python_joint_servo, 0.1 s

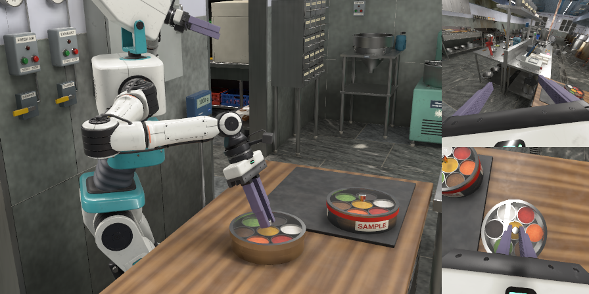R joints 97 119 -97 119 -111 75 48, 292 -613 71, 28 -29 -92, -71 -70 0, 19. L joints 81 66 -15 134 -94 91 58, 415 231 454, 87 -34 -35, -26 -93 27, 128. Torso joints 348. Base. Camera -122 -1672 637, 26 91 -31, 96 -28 -3
right.servo_j([1.701, 2.074, -1.696, 2.083, -1.937, 1.309, 0.844])
right.gripper.move(0.019)
left.servo_j([1.421, 1.146, -0.259, 2.342, -1.643, 1.586, 1.018])
left.gripper.move(0.128)
torso.move(0.348)
base.move(0.000, 0.000, 0.000)

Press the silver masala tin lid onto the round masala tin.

right.servo_j([1.701, 2.076, -1.696, 2.087, -1.939, 1.308, 0.847])
right.gripper.move(0.031)
